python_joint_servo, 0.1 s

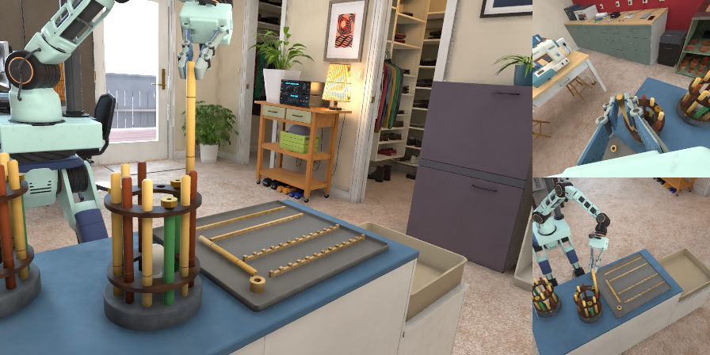R joints -43 41 -30 67 -37 56 -97, 731 108 1139, 59 -56 -58, -69 -72 -1, 15. Torso joints 325. Base. Camera 1341 -255 1131, -71 65 -25, 66 75 7
arm.servo_j([-0.751, 0.719, -0.521, 1.174, -0.645, 0.983, -1.686])
arm.gripper.move(0.015)
torso.move(0.325)
base.move(0.000, 0.000, 0.000)

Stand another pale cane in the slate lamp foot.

arm.servo_j([-0.755, 0.720, -0.524, 1.190, -0.650, 0.970, -1.673])
arm.gripper.move(0.000)
